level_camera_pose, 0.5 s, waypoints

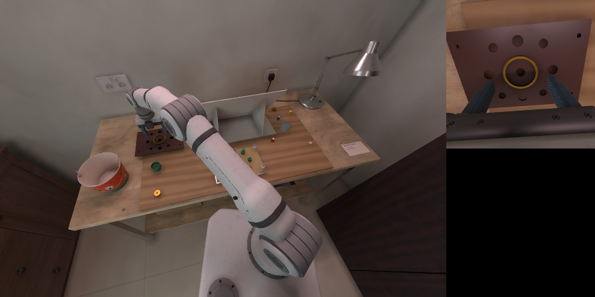R -348 638 562, 0 100 0, 97 0 23, 84. Base. Head 5 54. Camera 1543, 0 81 59, 100 0 0
R413659390500600500597500523084 B500500500 E500500

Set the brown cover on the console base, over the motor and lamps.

R413670391501600500598499522084
